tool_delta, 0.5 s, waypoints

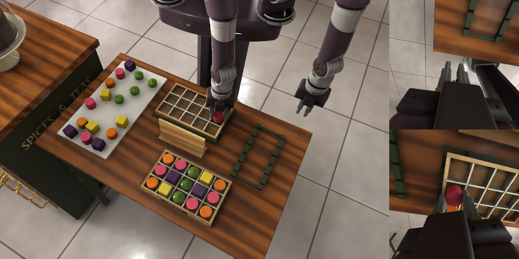R 89 875 607, 0 100 0, -99 0 10, 37. L 381 826 588, 0 100 -1, -88 0 48, 16. Base. Camera 939, 0 85 52, 100 0 0

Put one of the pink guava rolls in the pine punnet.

R500499521500500500497 L500500500500500500500 B500500500
